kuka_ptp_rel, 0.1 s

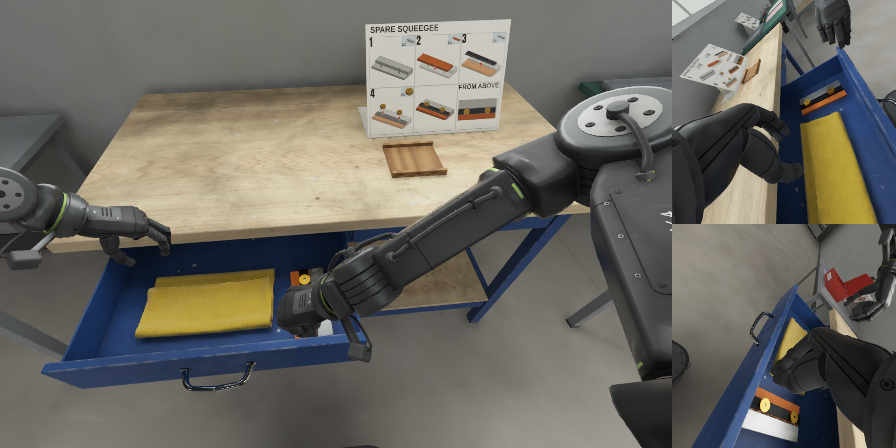R joints 99 24 -124 128 42 -32 45, 342 32 908, 9 -1 -100, 12 99 0, 0, tips 12 34 104, 20 39 105, 5 41 104, -8 35 51, -18 34 46. L joints 78 77 -85 106 111 -56 -46, 471 295 980, 0 0 -100, -42 91 0, 40, tips 13 -13 104, 20 -66 105, 5 -65 105, -9 -34 56, -18 -33 50. Torso joints 748. Base. Head -5 49. Camera 138 -7 1415, 65 -6 -76, -9 -100 0

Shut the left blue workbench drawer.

R: PTP_REL {A1 0.09, A2 0.04, A3 -0.18, A4 -0.27, A5 0.20, A6 0.41, A7 -0.22}
L: PTP_REL {A1 -0.01, A2 -0.32, A3 -0.03, A4 -0.33, A5 -0.04, A6 -0.07, A7 0.03}
L: GRIP(40.5)
